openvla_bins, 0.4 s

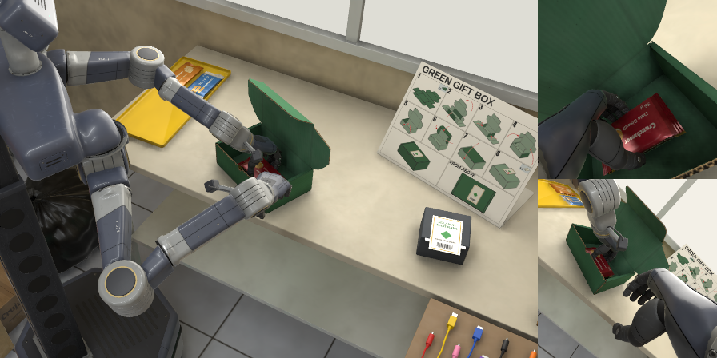R -7 60 1493, 5 55 83, 32 -80 51, 47, tips 15 16 124, 21 78 125, 4 78 125, -13 78 121, -28 80 109. L -14 -24 1768, -2 71 71, -81 41 -43, 67, tips 15 -4 125, 21 -86 126, 4 -87 125, -13 -87 121, -27 -83 109. Base. Camera 1263, 2 -71 -71

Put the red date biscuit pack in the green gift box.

128 128 128 128 128 128 123 128 128 128 128 128 128 128 128 128 128 128 128 128 128 128 128 127 128 128 128 128 140 127 136 128 128 124 128 128 126 128 128 127 128 128 128 128 128 128 128
